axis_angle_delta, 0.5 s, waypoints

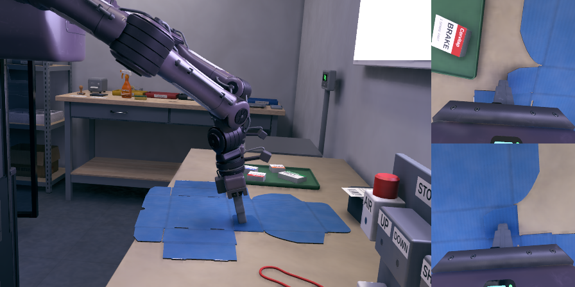R 558 -77 22, 26 0 -97, 1 -100 1, 0. L 560 214 34, 6 1 -100, 1 -100 -1, 0. Base. Camera 440 -1073 408, 4 98 -20, 100 -3 6

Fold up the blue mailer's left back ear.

right position: 0.0 0.1 -0.7; rotation: 0.99 0.13 0.05 0.4; gripper: 0.0
left position: 0.0 1.0 -0.7; rotation: -0.98 0.02 -0.19 1.0
base: 0.0 0.0 0.0
